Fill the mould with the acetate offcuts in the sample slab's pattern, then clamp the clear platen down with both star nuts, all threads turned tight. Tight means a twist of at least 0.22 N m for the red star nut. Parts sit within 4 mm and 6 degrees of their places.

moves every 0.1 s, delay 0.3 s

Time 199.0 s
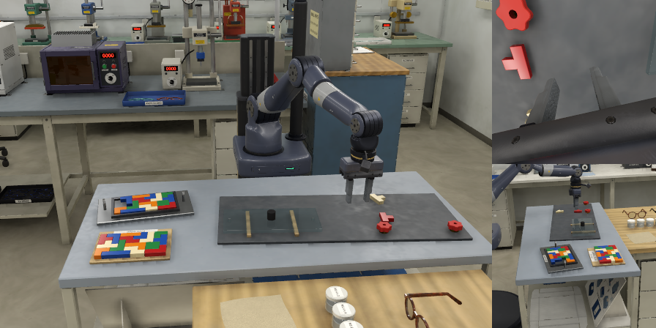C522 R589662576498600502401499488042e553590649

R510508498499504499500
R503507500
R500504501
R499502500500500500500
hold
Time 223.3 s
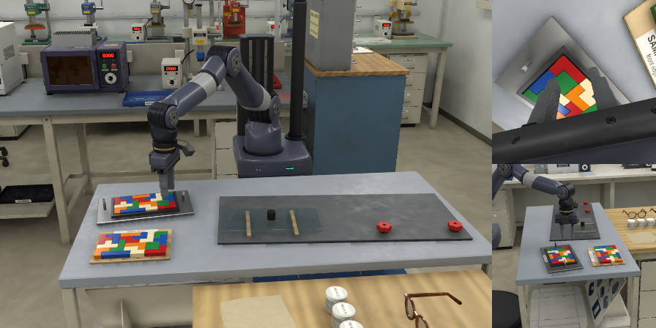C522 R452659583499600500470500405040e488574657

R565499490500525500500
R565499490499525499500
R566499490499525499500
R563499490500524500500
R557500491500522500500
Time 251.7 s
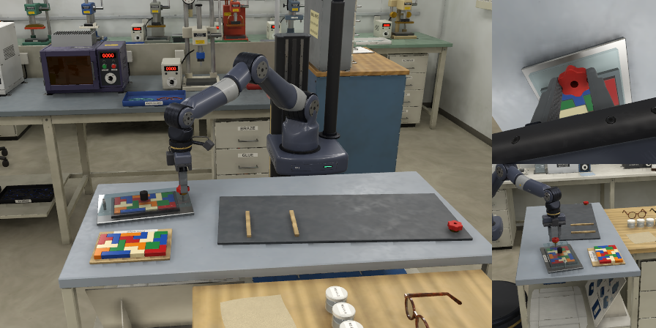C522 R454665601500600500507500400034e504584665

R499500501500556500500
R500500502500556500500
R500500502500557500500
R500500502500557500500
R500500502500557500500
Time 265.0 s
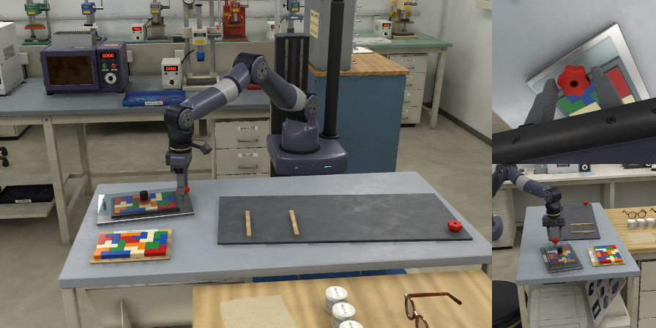C522 R454665601499600499508499400045e504584665

R500500501500500500500
hold
R500500501500503500494
R500500501500516500500
R500500501500531500500
R500500501500544500500
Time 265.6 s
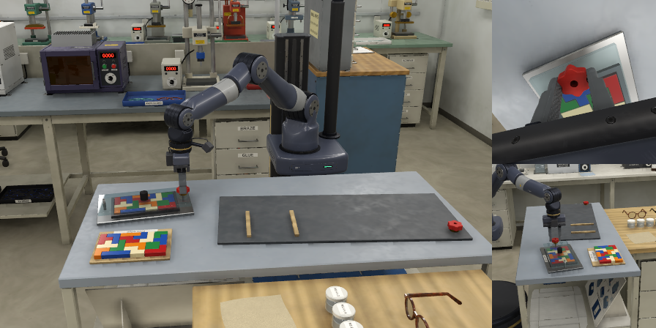C522 R454665601499600500512500401034e504585665

R500501501500552500500
R500501501500556500500
R500501501500557500500
R501501501500557500500
R501501501500557500500
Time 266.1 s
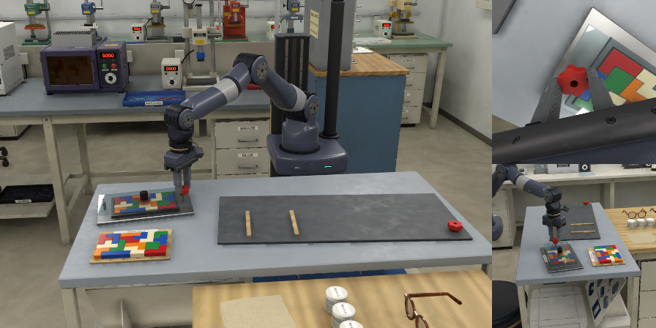C522 R454665600499600500435499424034e504585665

R501501501500556500500
R501501501499557500500
R501501501499558500500
R501501501500557500500
R501501501500556500500
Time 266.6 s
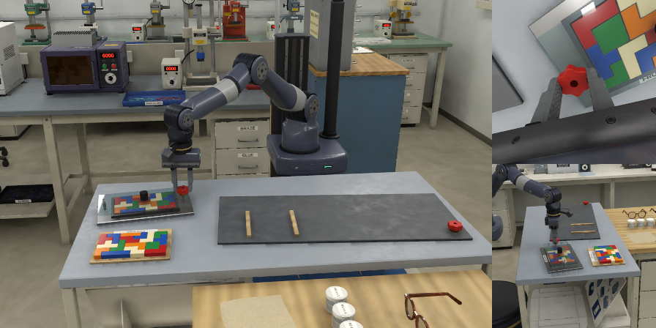C522 R454665600499600500402500521034e504585665

R501501501500557500500
R501501501500557500500
R501501501500557500500
R501501501500557500500
R501501501500557500500
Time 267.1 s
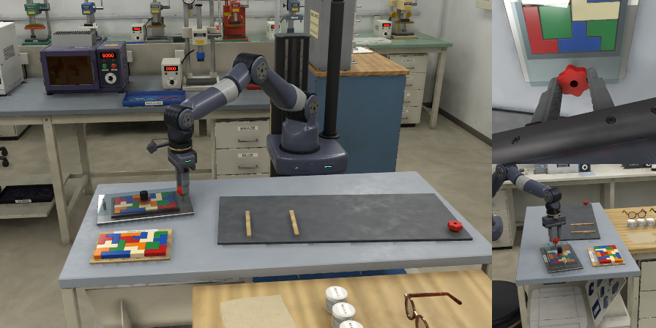C522 R454666600499600500471500596034e504585665

R501501501500557500500
R501501501500557500500
R501501501500556500500
R501501501500557500500
R501501501500557500500
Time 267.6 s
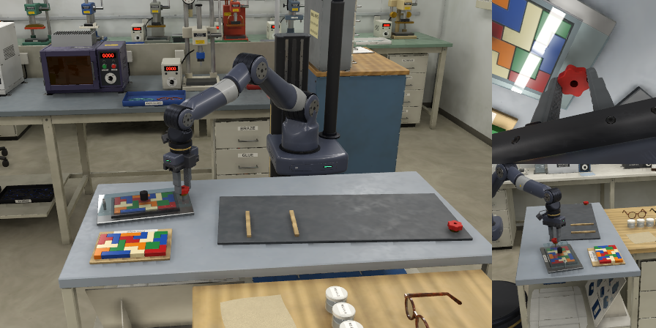C522 R454666601500600500570500571034e504585665

R501501501500555500500
R501501501500547500500
R501501501500535500500
R501501501500519500500
hold
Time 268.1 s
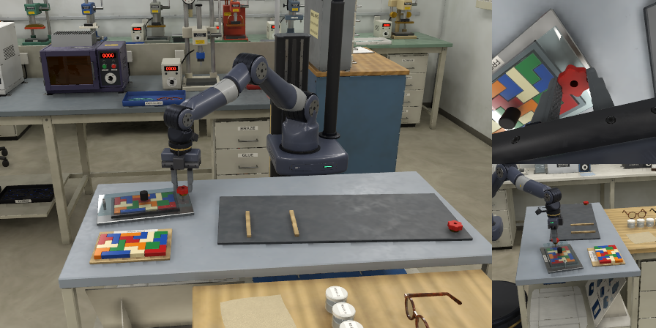C522 R454666601500600500598500478034e504585665

hold
R500499501500500500500
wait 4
R501499501500500500511
hold
hold
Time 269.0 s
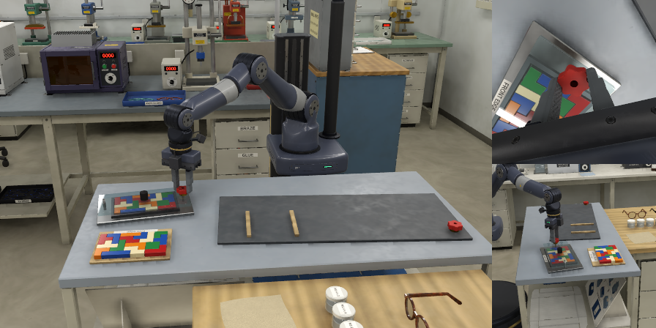C522 R454666601500600500592500461034e504585665

hold
R500500500500493500500
R500500500499479500500
R501500501499465500500
R501499501500453500500
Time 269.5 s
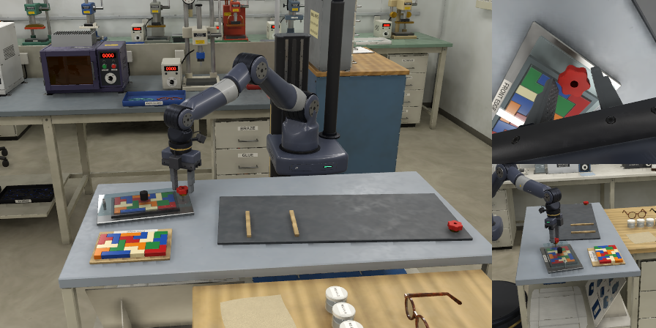C522 R454666601500600500593500462045e504585665

R501500501500446500500
R500500501500444500500
R500499501499443500500
R501499500499443500500
R501499501500444500500
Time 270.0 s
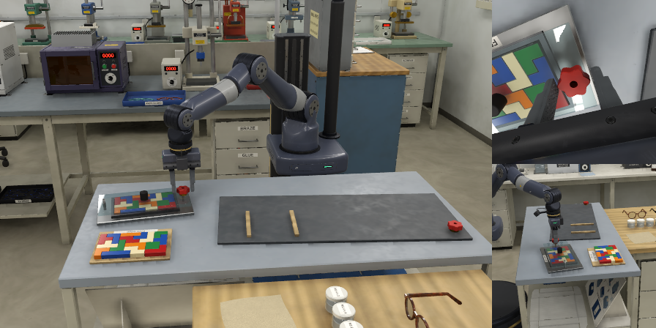C522 R454666601500600500595500530045e504585665

R501499501500443500500
R500499501500443500500
R500499501500443500500
R500499501500443500500
R501499500500443500500
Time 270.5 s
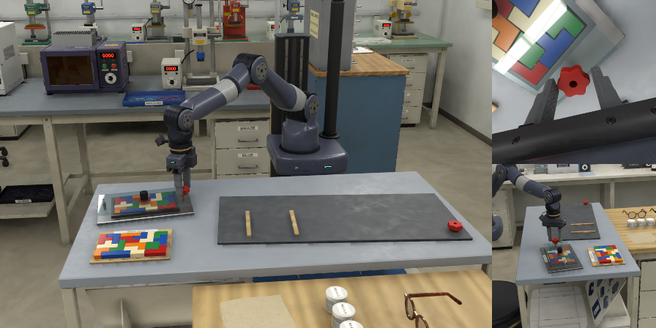C522 R454666601500600500509500600045e504585665

R501499501500443500500
R501499501500443500500
R500499501500443500500
R500499500500443500500
R500499501500443500500
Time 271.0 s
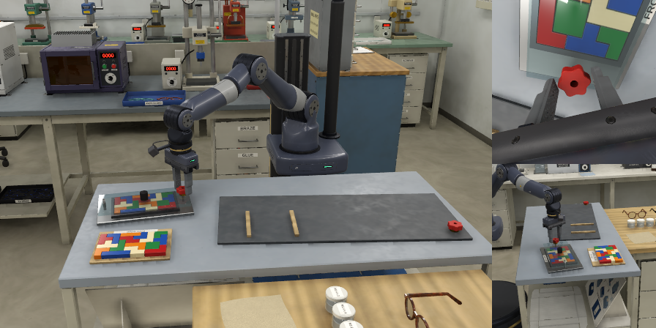C522 R454666601500600500416500555045e504585665

R501499501500444500500
R501499501500443500500
R500499500500443500500
R500499501499444500500
R501500501499443500500
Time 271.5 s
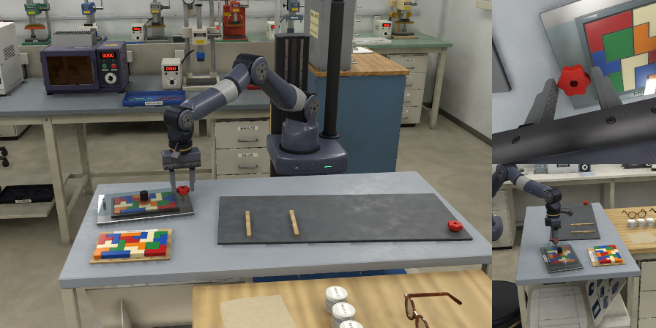C522 R454666601499600501412500453045e504585665

R501499501500447500500
R501499500500456500500
R500499500500470500484
R500499501500485500500
hold
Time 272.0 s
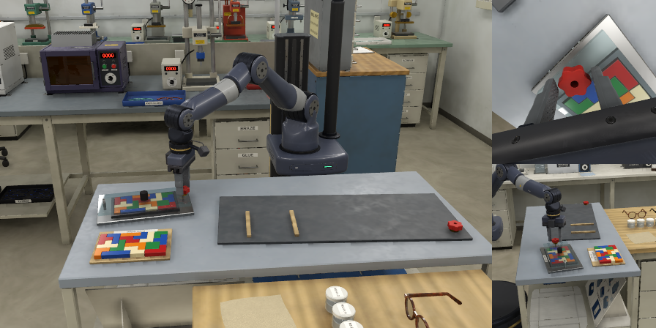C522 R454666601499600500494500400045e504585665

hold
hold
hold
R500499501500507500494
R500500501500520500500
R500500501500535500500
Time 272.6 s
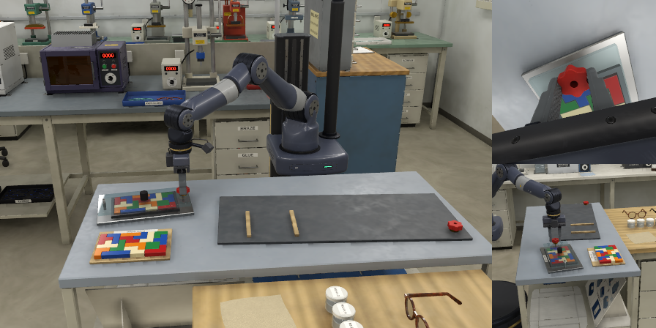C522 R454666601499600500514500401034e504585665

R501500501500547500500
R501500501500554500500
R501500501500557500500
R500500501500557500500
R500500501500557500500
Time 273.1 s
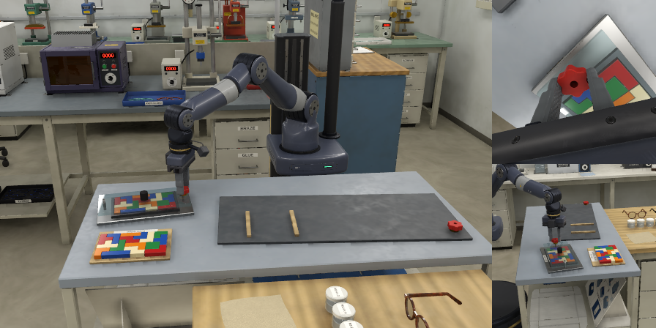C522 R454666600500600500457500410034e504585665

R500500501500557500500
R500500501500556500500
R501500501500556500500
R501500501500557500500
R501500501500557500500
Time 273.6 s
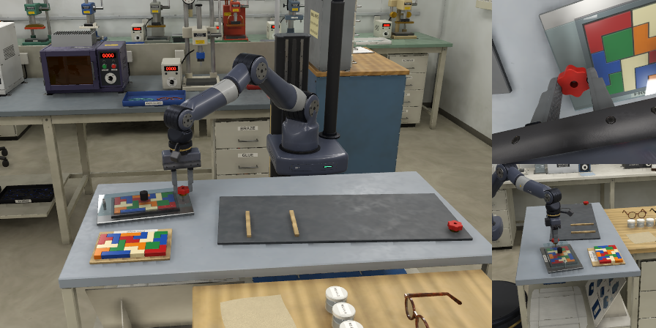C522 R454666600500600500400500495034e504585665

R501500501500557500500
R501500501500558500500
R501500501500557500500
R501500501500557500500
R501500501500557500500
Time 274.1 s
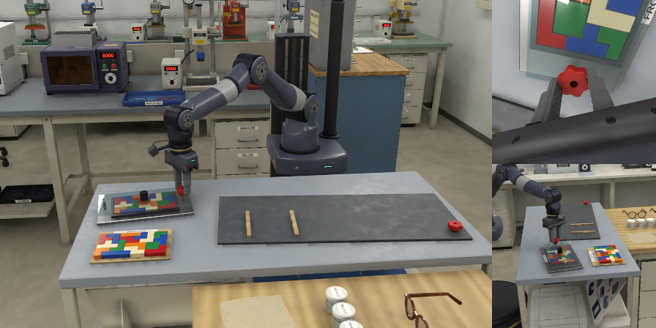C522 R454666600500600500448500585034e504585665

R501500501500557500500
R501500501500557500500
R501500501500557500500
R501500501500557500500
R501500501500557500500
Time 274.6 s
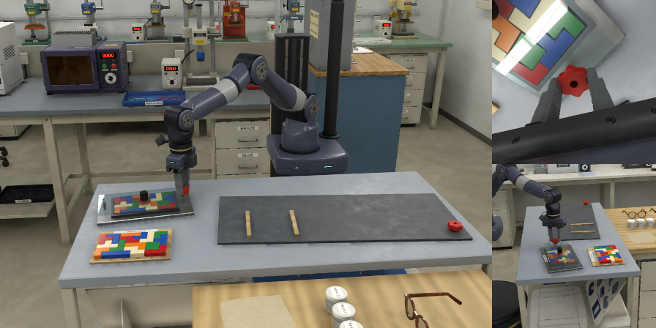C522 R454666601500600499550501586034e504585665

R501500501500557500500
R501500501500553500500
R501500501500543500500
R501500501500530500500
R501500501500515500500
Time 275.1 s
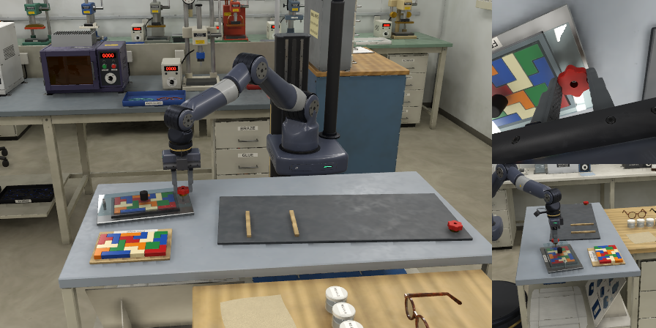C522 R454666601499600500600501498034e504585665

hold
hold
R500500501500499500511
hold
hold
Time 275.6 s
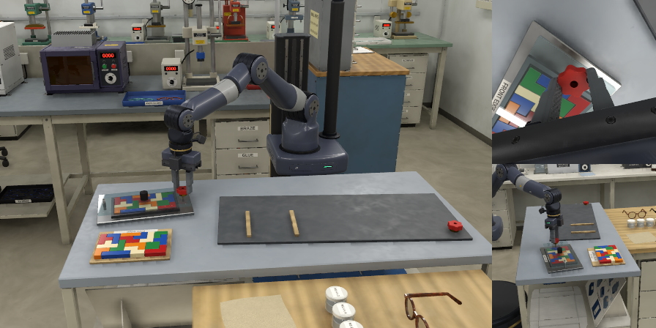C522 R454666601499600500592501461034e504585665

hold
R501499501500499500500
R501499501500488500500
R501498500500474500500
R500498500500461500500
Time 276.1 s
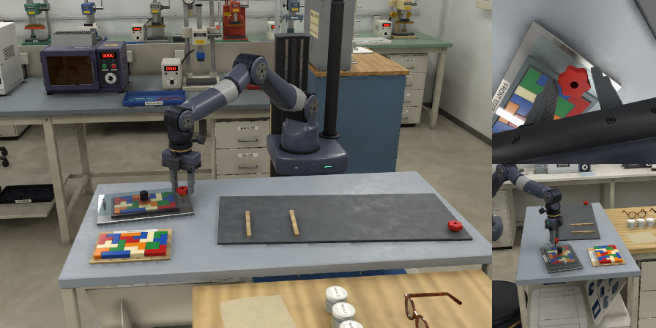C522 R454667601499600500593500462045e504585665

R500499501500452500500
R500499501500448500500
R501499501500447500500
R501499501500446500500
R500499500500446500500
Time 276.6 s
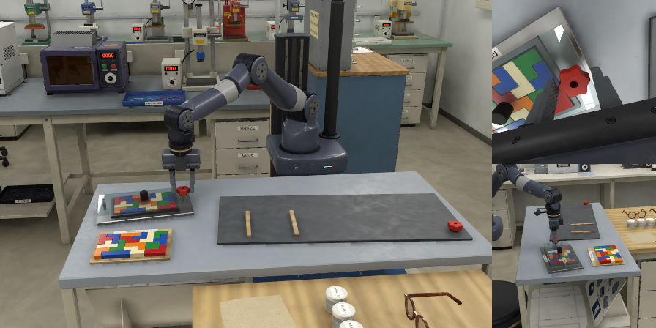C522 R454666601499600500597500525045e504585665

R500499500500447500500
R501499501500448500500
R501499501500455500500
R500499501500464500484
R500500501500479500500
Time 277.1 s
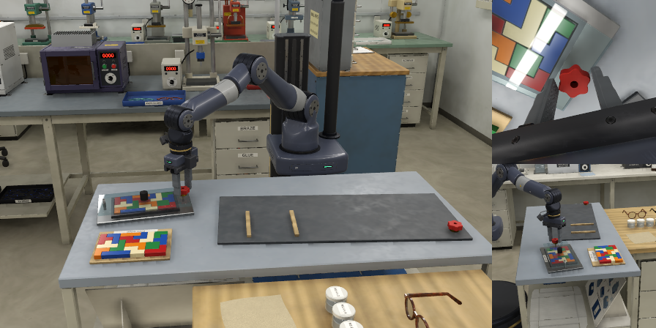C522 R454666600499600500530500595045e504585665

hold
R501499501
R501499501500502500500
R501499501500512500494
R501499501500525500500
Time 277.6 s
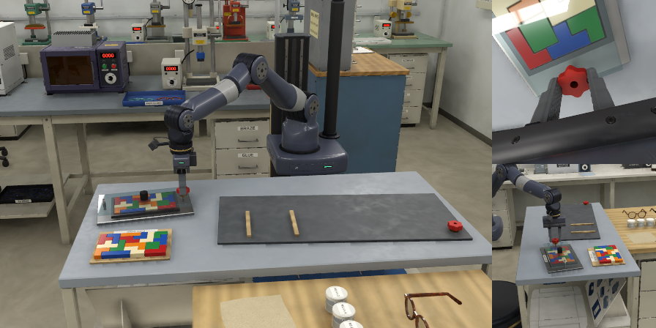C522 R454666600499600500487500599034e504585665

R501500501500539500500
R501500501500548500500
R501500501500552500500
R501500501499553500500
R501500501499554500500
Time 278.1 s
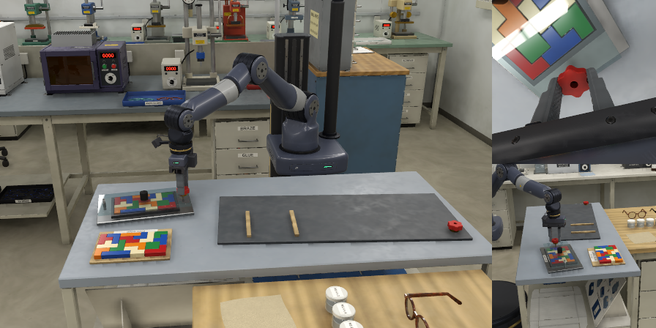C522 R454666601499600500531500595034e504585665

R501500501499553500500
R501500501499553500500
R501500501499552500500
R501500501499546500500
R500500501499536500500
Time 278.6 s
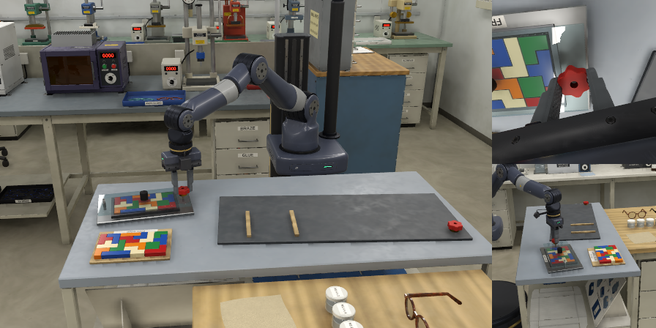C522 R454666601499600500597501526034e504585665

R500500501499521500500
hold
R500500501500501500500
hold
hold
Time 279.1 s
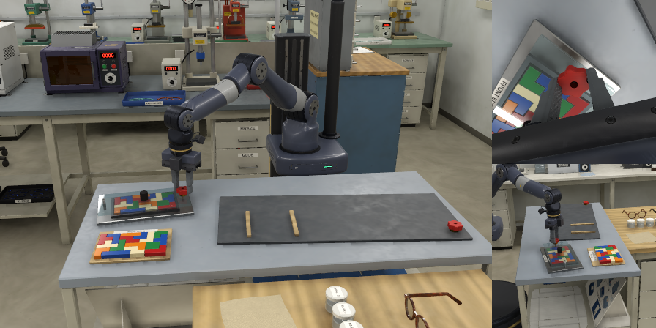C522 R454666601500600500593500463034e504585665

R500500501500500500512
hold
R501499500
R501498500
hold
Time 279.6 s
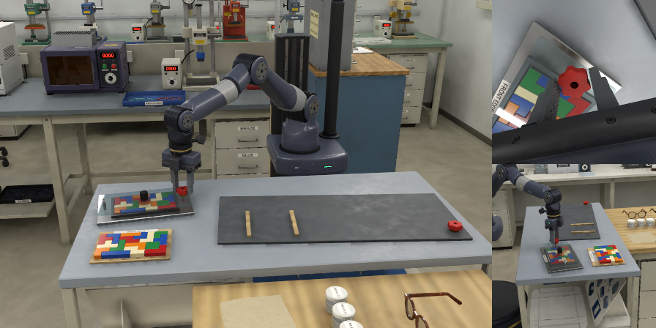C522 R454667601500600500593500462046e504585665

R500496501
R500493501
R501490501
R502488500
R509489499499498501500
R518491497499496501500
